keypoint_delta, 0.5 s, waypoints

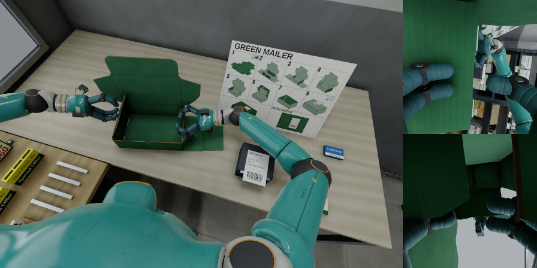R -88 626 389, -97 22 4, -5 -6 -100, 30, tips 0 -23 128, 12 25 130, -12 24 130. L -282 549 390, 93 34 13, 35 -94 -2, 33, tips 0 25 130, 12 -24 131, -12 -24 131. Base. Camera 706, 1 88 47, 100 -1 0

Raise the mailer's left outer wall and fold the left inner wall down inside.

R501517499501499504500496495t500497501i500499500m500500500 L494522506493540497462548498t500504500i500496500m500492500 B500500500
